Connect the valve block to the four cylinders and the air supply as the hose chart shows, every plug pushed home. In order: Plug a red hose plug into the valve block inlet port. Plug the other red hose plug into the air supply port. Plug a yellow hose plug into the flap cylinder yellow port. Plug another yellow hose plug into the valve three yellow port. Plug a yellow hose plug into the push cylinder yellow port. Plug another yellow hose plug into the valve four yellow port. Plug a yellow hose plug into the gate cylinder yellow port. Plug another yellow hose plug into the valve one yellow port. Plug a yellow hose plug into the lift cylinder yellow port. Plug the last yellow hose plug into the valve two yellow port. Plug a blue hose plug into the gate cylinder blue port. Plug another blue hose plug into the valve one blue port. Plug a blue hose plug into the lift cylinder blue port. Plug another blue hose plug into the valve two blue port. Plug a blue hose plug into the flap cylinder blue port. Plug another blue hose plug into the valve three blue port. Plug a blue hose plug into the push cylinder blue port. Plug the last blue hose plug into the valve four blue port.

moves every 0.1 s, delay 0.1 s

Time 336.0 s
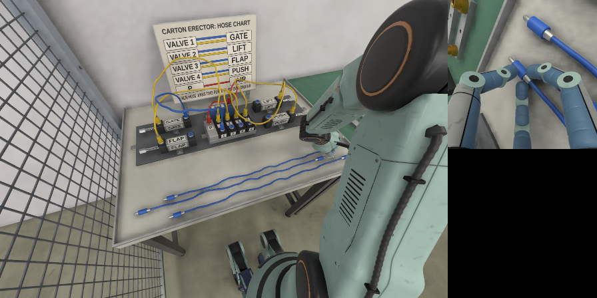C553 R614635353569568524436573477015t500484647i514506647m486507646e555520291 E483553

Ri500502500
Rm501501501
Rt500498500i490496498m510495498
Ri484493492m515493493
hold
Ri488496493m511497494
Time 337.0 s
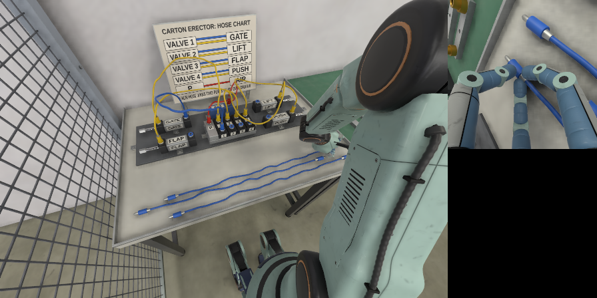C553 R614636353569568524436573477009t500483647i510502645m490502645e555521291 E483553

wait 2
R500496500
R500490500
R498483502501501502500
R496478504503502504500
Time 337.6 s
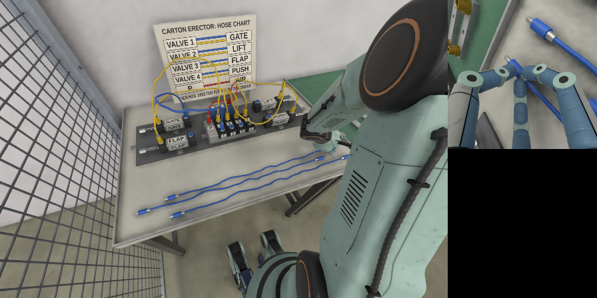C553 R614633353569568524435573477009t500483647i510502645m490502645e555520290 E483553

R491473508506504508500
R487469512509505512500
R482467515511506516500
R479465518513508519500
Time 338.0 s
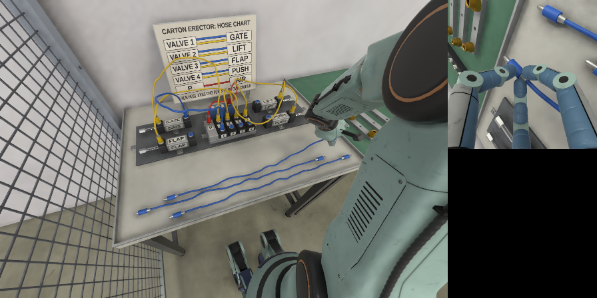C553 R609621357560575528425565489009t500482647i510502645m490502645e553515280 E483553

R478465520515508521500
R478467520514508521500
R477474521512509520500
R473481524511509521500
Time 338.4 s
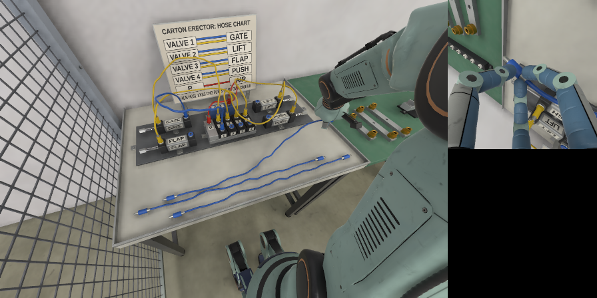C553 R599607366540583538409540510009t500482647i510502645m490502645e552511271 E483553

R470488526509509523500
R469494527508510523500
R467498529507510524500
R466500529506510524500
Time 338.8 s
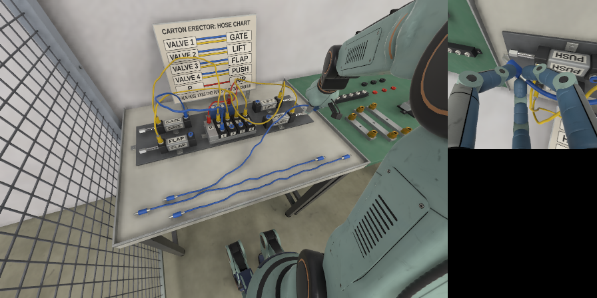C553 R585602378519587545404506528009t500482647i510502645m490503645e552511272 E483553

R467500529506510524500
R467500529505510524500
R466500529503510525500
R466500529501509525500
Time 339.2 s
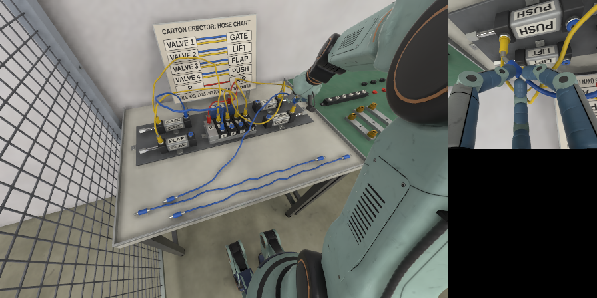C553 R570601391495586551414471541009t500482647i510502645m490503645e553514279 E483553

R466501529499509525500
R467501529498509525500
R468502528499508524500
R470505526499507522500
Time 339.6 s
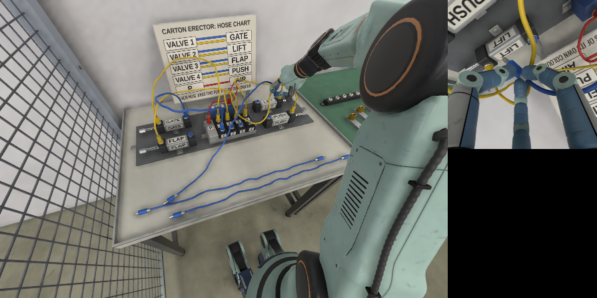C553 R555600403472581552436444553009t500482647i510502645m490503645e555519289 E483553

R475510522499506518500
R481514517499504512500
R488515511500502507500
R494513506500501503500
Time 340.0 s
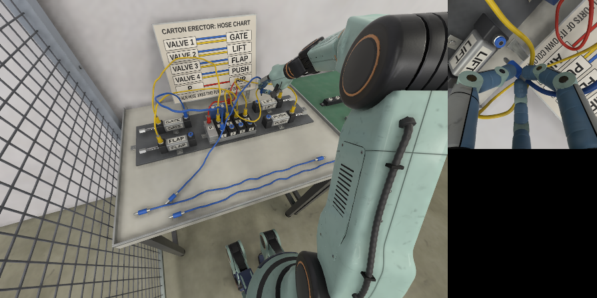C553 R545604412459574553454433558009t500482647i510502645m490503645e556525298 E483553

R498508502
R499503500
hold
hold
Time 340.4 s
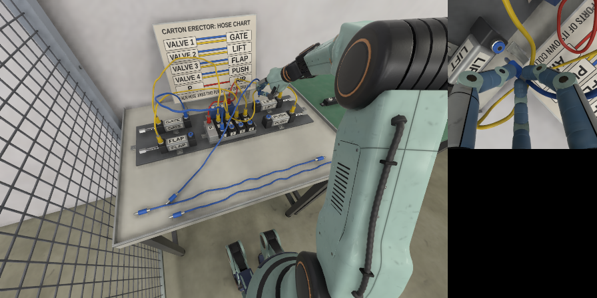C553 R544607413458573554455432558009t500482647i510502645m490503645e556527300 E483553

hold
R500501500
R500503499499502502500
R500505499498504503500
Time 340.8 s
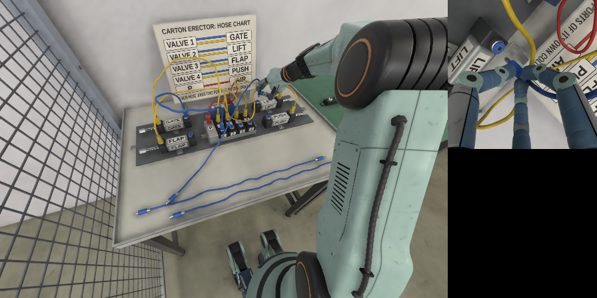C553 R544607413458573554455432558009t500482647i510502645m490503645e556527300 E483553

R500505498497505504500
R500505498497505504500
R500505499498504503500
R500506500499502502500
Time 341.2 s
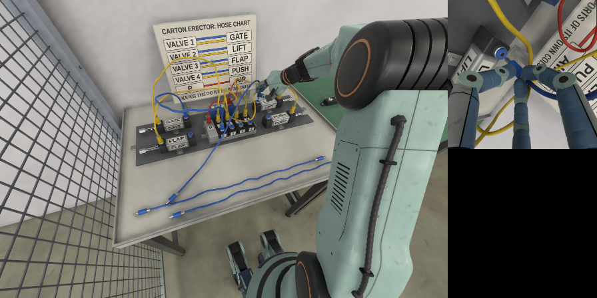C553 R544609412458573554464432564009t500482647i510502645m490503645e556527300 E483553

R500506500499501501500
R500505499
R500505499
R500505499
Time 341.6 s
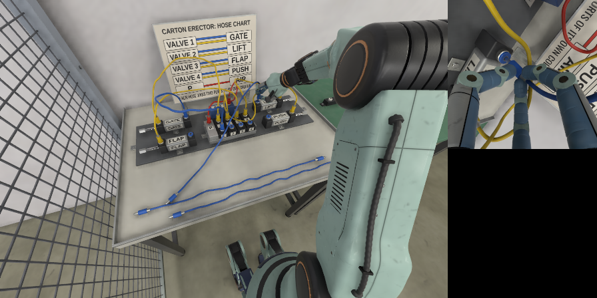C553 R544612412458573554465432565009t500482647i510502645m490503645e556528301 E483553

R500505500
R500506499
R500507499
R501507499
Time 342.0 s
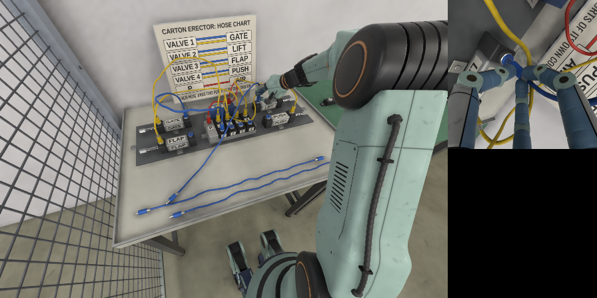C553 R544613412458573554466432565010t500482647i510503645m491505645e556528302 E483553

R500507500
hold
hold
hold
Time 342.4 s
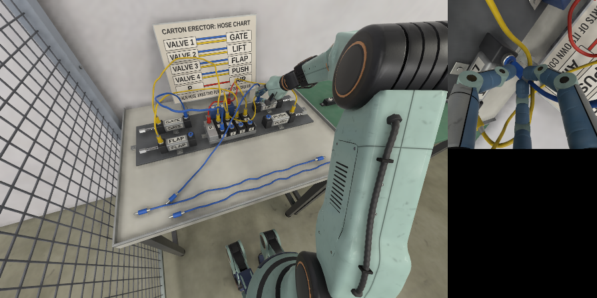C553 R544614412458573554465432565010t500482647i510504645m491506645e556528302 E483553

R501507500
R502511500
R502514499
R501516499
R501518499
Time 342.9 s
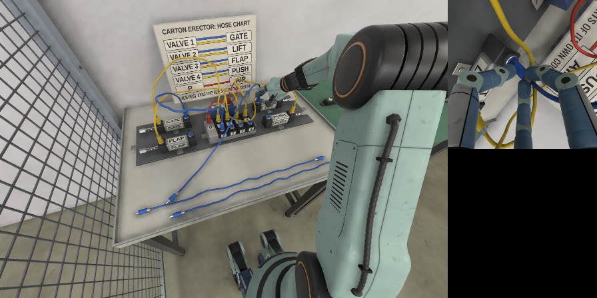C553 R545615412458572555466431564013t500482647i510507646m491509646e556528303 E483553

R501519500
R501516501
Ri491492495
hold
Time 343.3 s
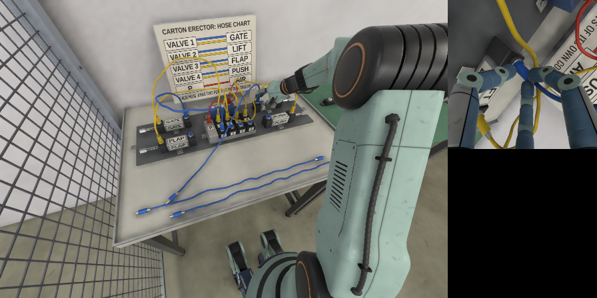C553 R545617411457572555466431564017t500482647i511512646m492514646e557529303 E483553

Ri490491495
R499512501
R498505502
R497498504
R497492505
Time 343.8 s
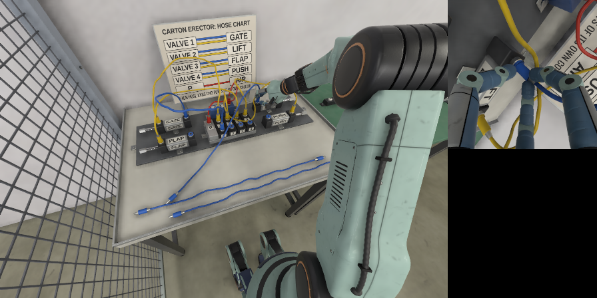C553 R545617411457572555466431564017t500482647i511511646m492513646e557529303 E483553

R498489503i491496496m510494495
R499490501i492500497m509499496
Rm507502497
Ri492500497m508502497
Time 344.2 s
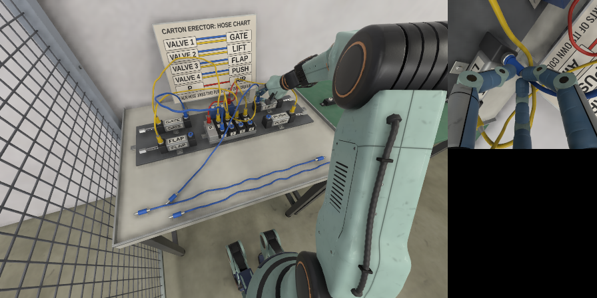C553 R544614412458573554466432565007t500482647i509503645m493504644e556528302 E483553

Ri492499496
Ri491498496m508502496
hold
R500499500t500502500i506506502m492504503
R501497498i507507502m491505503
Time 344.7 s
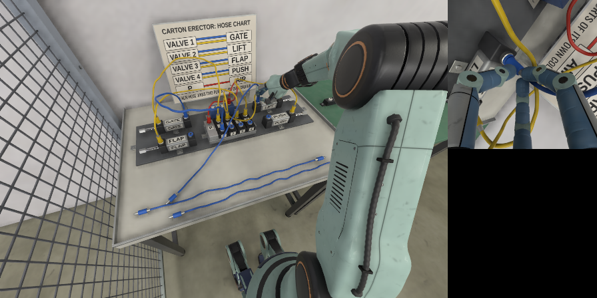C553 R544613412458573554465432565007t500482647i508503645m493504644e556528302 E483553

R504495495i508508503m490505504
R507493491m496502501
R510487487i501500500m500499500
R514481482i498498499m502499499
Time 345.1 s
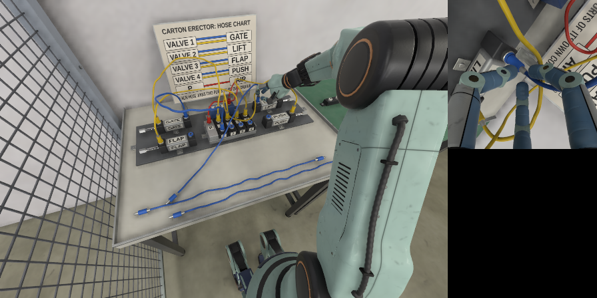C553 R546611410458573554465432565018t500484647i515510647m484509647e556526300 E483553

R517473478
R519465475
R520458472499500500500
R518454470497501501500
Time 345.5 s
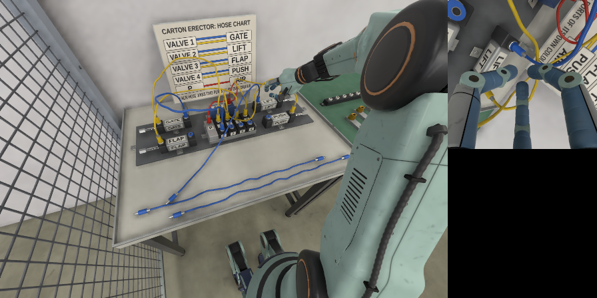C553 R553600401458573554466432565016t500484647i514508646m486508647e557520290 E483553

R515452467494502503500
R511453464490503505500
R507453461487504506500
R502455460485505507500
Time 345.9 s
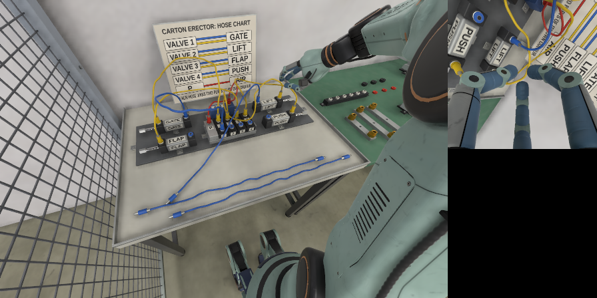C553 R559579386457575550471436571016t500484647i513508646m486508647e555513276 E483553

R498456458483506507500
R492460456482506507500
R484465455482506507500
R475471456483506506500
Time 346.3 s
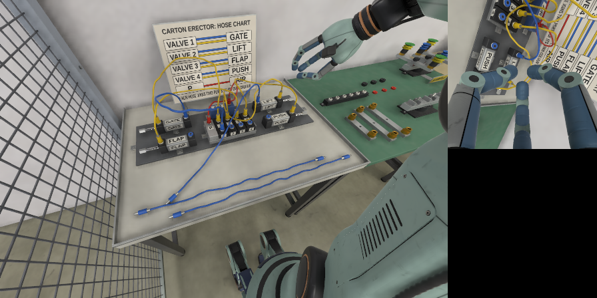C553 R559561368453580536483452586016t500484647i513508646m486508647e552509266 E483553

R467478457482506506500
R460487459482506505500
R454493461482507504500
R450499464482507504500
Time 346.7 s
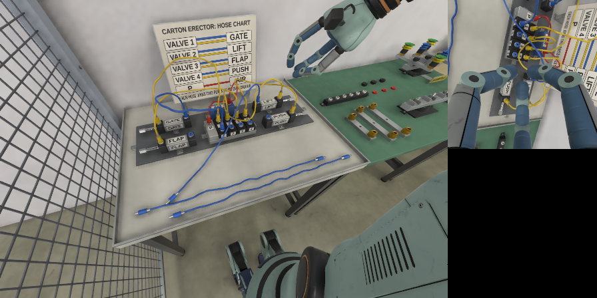C553 R545551349449584520495474596016t500484647i513508646m486508647e547507255 E483553

R448503468482506504500
R448508471482506503500
R446512472482507502500
R446515473482507501500
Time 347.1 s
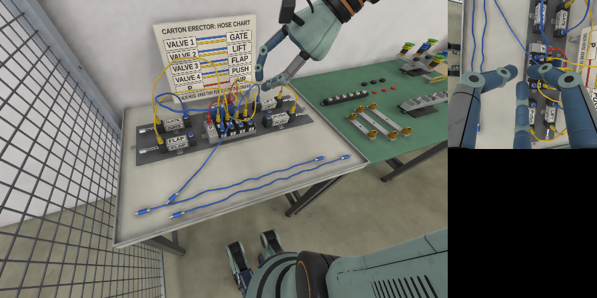C553 R523552334447585504506499600016t500484647i513508646m486508647e547506245 E483553

R447519474482507501500
R449525476482507501500
R451530478482507501500
R454535480482506500500
